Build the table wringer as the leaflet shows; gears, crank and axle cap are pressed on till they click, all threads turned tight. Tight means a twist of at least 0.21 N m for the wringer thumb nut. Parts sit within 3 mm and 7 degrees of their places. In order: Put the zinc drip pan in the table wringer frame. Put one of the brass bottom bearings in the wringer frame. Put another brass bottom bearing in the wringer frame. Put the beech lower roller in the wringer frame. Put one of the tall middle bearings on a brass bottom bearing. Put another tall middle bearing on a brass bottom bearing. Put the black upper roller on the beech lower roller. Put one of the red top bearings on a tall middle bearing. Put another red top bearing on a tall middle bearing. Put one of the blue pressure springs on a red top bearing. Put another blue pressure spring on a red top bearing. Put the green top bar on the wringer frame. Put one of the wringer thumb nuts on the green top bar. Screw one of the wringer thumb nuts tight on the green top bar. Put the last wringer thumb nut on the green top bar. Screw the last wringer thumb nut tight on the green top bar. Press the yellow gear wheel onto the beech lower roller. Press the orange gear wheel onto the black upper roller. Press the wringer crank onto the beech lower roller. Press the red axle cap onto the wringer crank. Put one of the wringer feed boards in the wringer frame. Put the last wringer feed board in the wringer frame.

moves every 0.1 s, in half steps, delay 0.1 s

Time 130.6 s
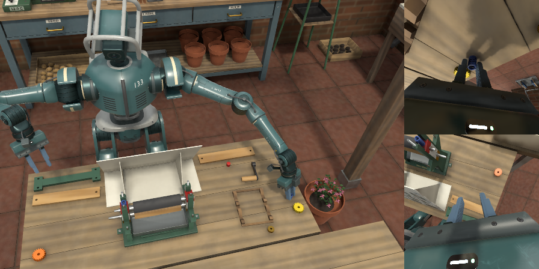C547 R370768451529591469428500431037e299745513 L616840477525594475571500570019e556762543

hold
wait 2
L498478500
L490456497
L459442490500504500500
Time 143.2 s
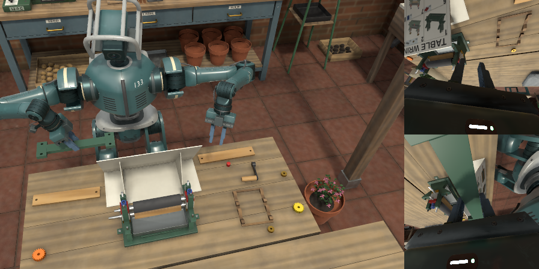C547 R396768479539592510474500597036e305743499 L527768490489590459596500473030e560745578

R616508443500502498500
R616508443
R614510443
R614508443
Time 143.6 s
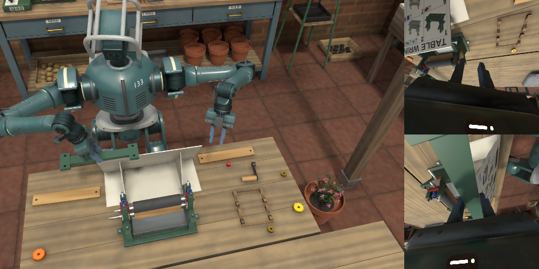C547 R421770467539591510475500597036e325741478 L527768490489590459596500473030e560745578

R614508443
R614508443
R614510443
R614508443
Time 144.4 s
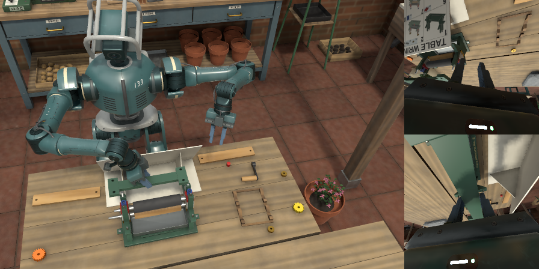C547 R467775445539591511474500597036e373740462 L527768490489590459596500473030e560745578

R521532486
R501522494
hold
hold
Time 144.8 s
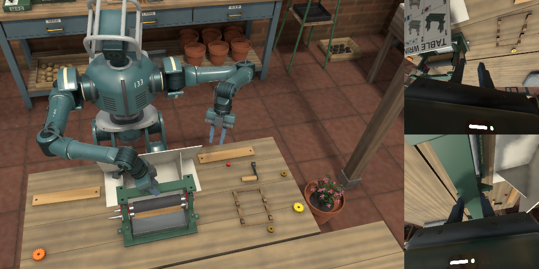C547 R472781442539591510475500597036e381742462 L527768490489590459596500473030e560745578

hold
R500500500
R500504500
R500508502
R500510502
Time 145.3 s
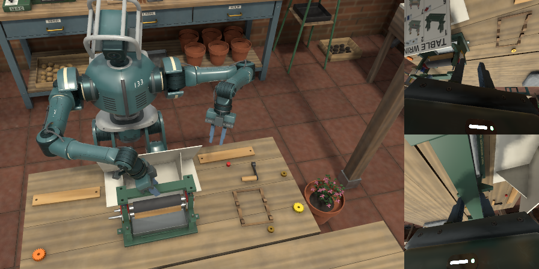C547 R472781442539591510475500597036e380743462 L527768490489590459596500473030e560745578

R498510500
R498508500
R498508500
R500508500
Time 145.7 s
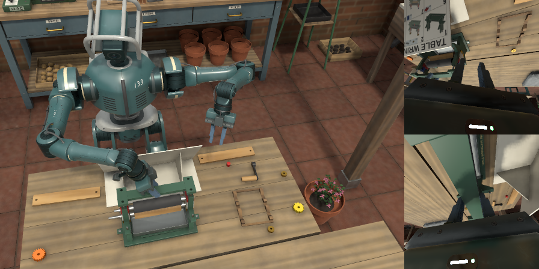C547 R472784442539591510475500597036e380744462 L527768490489590459596500473030e560745578

R500510500
R500510500
R500510500
R500508500
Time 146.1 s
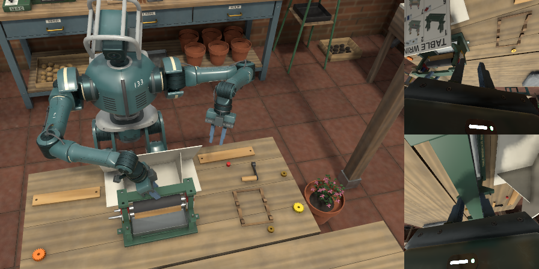C547 R472787442539591510475500597036e380745462 L527768490489590459596500473030e560745578

R500508500
R498508500
R498508500
R498508500
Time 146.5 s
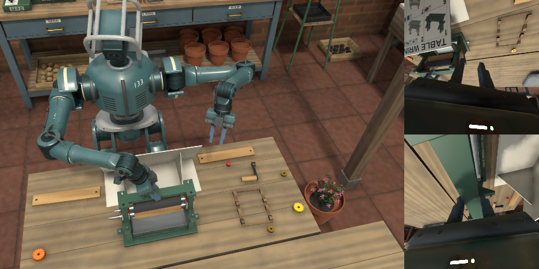C547 R473789442539591510475500597036e380747462 L527768490489590459596500473030e560745578

R500510500
R500510500
R500512500
R500498500
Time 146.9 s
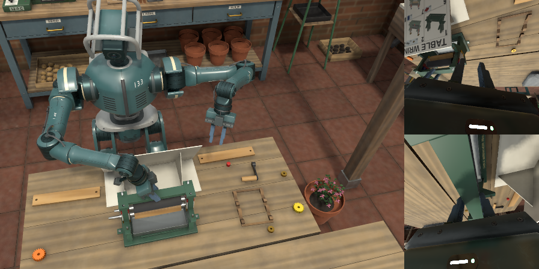C547 R472790442540591510475501597036e380747462 L527768490489590459596500473030e560745578

hold
hold
hold
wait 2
R500500500500500500510
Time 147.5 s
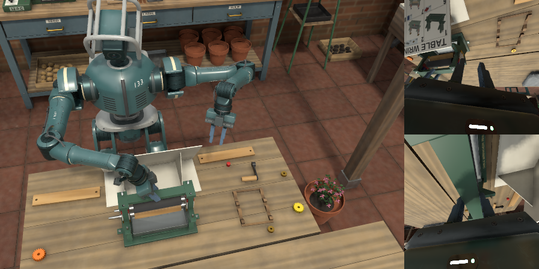C547 R472790442540591510475501597036e379747462 L527768490489590459596500473030e560745578

hold
hold
hold
L502502500500500500522
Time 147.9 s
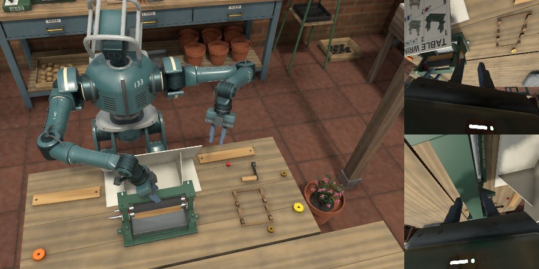C547 R472790442540591510475501597046e379747462 L527768490489590459596500473030e560745578

R494484499 L516510504502498500500
R482464498 L531524507504496500500
R462452498498494502500 L555540513508494499500
R440456502495488506500 L575554519510492499500
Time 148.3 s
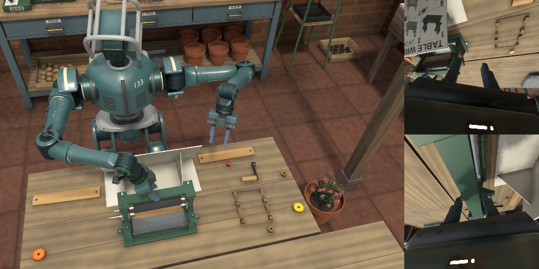C547 R471787442540591510475501597046e378746461 L530770491489591460597500474050e560746579

R413466508493478507500 L588564522512490497500
R390478514493470509500 L594570523514488497500
R376484516491464511500 L596572523514488497500
R372486518489462513500 L598572523514488497500
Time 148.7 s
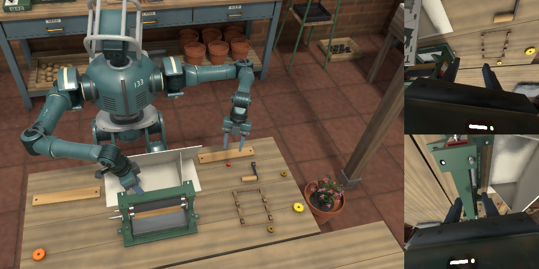C547 R454779443534593511461504592046e365742462 L547783495493594468598501481052e558748586

R372484518489462513500 L598572523512490497500
R372486518491462513500 L598572523512488499500
R372486518491462513500 L596572525514488497500
R372484516491462513500 L596570523514488497500
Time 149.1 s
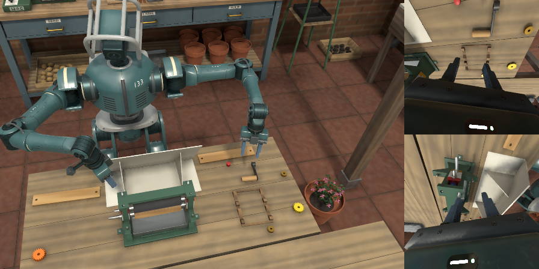C547 R427776446523597511437506578046e345740466 L568799500496597476599502489052e558749587

R372484516491462513500 L596570523514490497500
R374486516489462513500 L596570523514488497500
R372486516489462513500 L596570521512488497500
R372484514491462513500 L596570521512490497500
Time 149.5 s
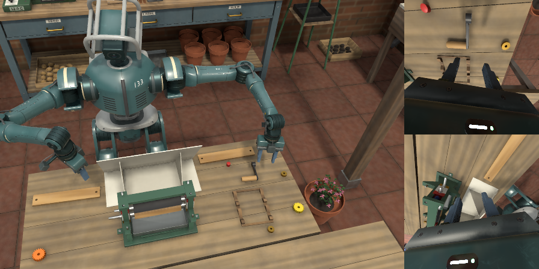C547 R400773450512599508418505558046e328740476 L589814505498599487600502498052e560749580

R382484513491464513500 L588566520512490497500e506508432
R394486512491468511500 L579558518510490497500e505508428
R417490510493476509500 L561542512508492497500
R443494507497484506500 L542528506
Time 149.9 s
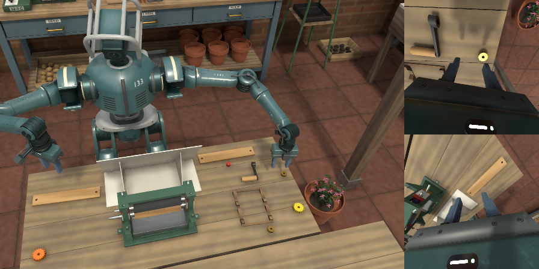C547 R376769453502600502406501535046e314741488 L607828510500600496600501506052e561751567

R472496503498492504500 L520516502502498498500
R490498501 L508506499
hold
L500500498500500500500
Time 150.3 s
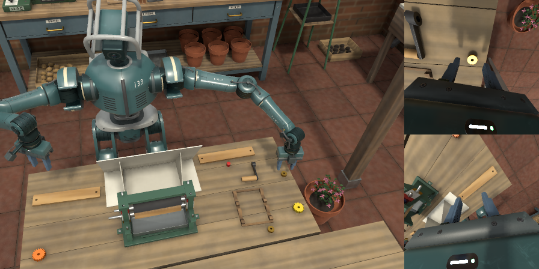C547 R368768454499600500404499528046e310742493 L613832511501600498600499508052e560753560

hold
hold
L500518498
L503536494502500500500
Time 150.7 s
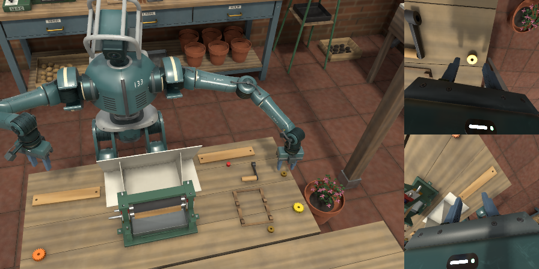C547 R368768454499600500404499528046e310742493 L613832511501600498600499508052e560753560

L505542494
L504536496
L502530500
L500526500
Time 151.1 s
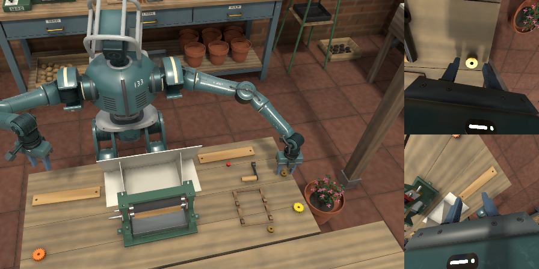C547 R368768454499600500404499528046e310742493 L614839510501600499600500508052e559757555

L500516500
hold
L500500500
L500500500500500500460
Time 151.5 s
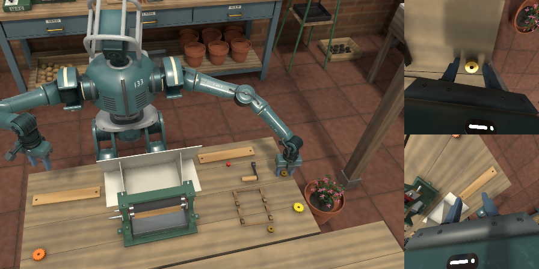C547 R368768454499600500404499528046e310742493 L614843510501600499600499508052e559759553

L500500500500500502460
L500500500500500502460
L500500500500500500461
hold
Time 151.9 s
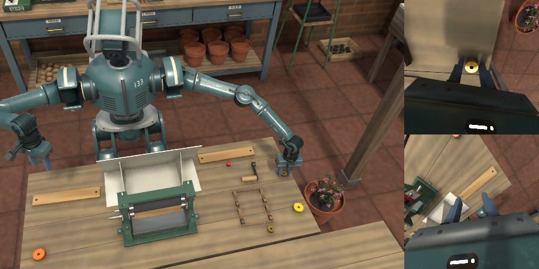C547 R368768454499600500404499528046e310742493 L614843510500600499600500508030e559760552

hold
hold
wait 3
L500478498
L496454498
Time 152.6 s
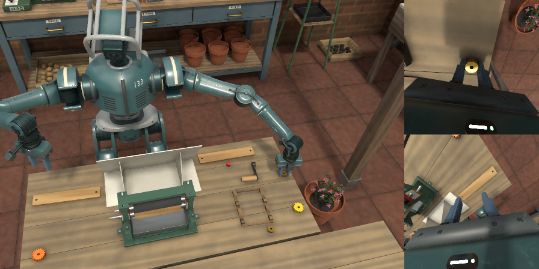C547 R368768454499600500404499528046e310742493 L614843510500600499600500508026e559759553

L479428492500498500500
L455414484500496500500
L428418473500492500500
L407432463500490502500
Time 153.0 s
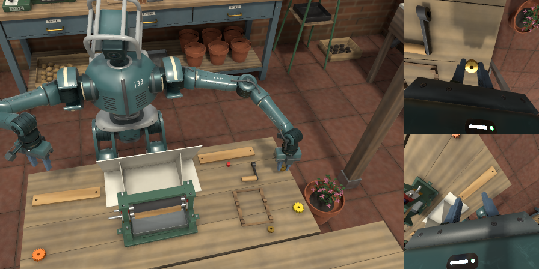C547 R368768454499600500404499528046e310742493 L608827507501600499600499510026e560752561

L398440458500488502500
L394442456500488502500
L394442456500488502500
L394442458502488502500
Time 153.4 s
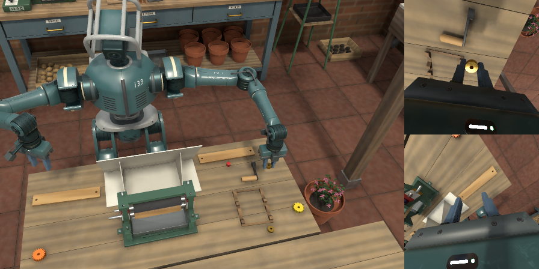C547 R368768454499600500404499528046e310742493 L586815499501600498598500518026e561748569

L394442458502488502500
L394442456500488500500e498482474
L394442456500488500500e497476464
L394442458500488502500
